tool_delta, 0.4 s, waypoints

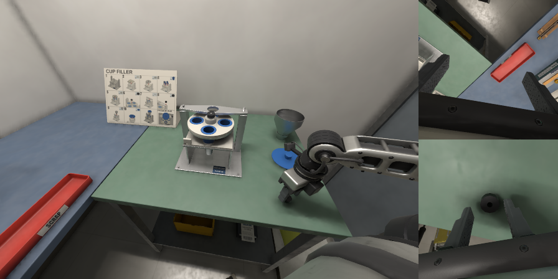R 256 422 229, 0 100 0, 93 0 37, 46. L -262 -16 77, 0 100 0, -93 0 -37, 110. Base. Head -22 40. Camera 459, 0 64 77, 100 0 0

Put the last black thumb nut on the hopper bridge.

R503503522500499501500 L500500500 B500500500
